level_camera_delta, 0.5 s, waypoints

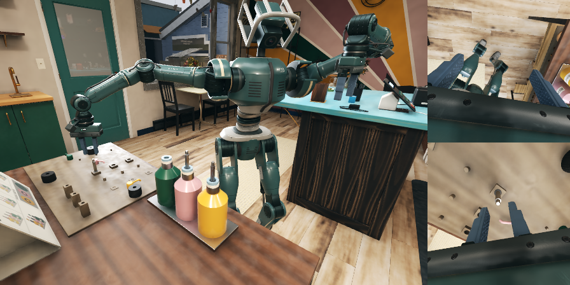R -525 386 816, -1 100 -1, -98 -1 -18, 33. L 452 113 725, 0 100 0, -73 0 -68, 110. Base. Camera 1307, 1 38 92, 100 -2 0

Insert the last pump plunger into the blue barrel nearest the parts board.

R501522501500500500495 L500500500 B500500500
